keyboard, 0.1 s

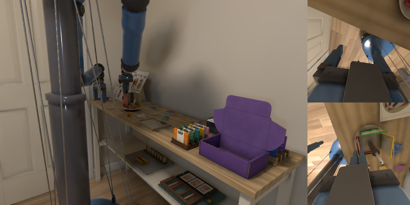R -198 271 1441, -4 100 6, 81 0 59, 7. L -382 331 1427, 0 100 0, 74 0 -67, 94. Base. Camera 1253, 0 23 97, 100 -2 0

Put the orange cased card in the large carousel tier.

R> d8 r3 s6 e2
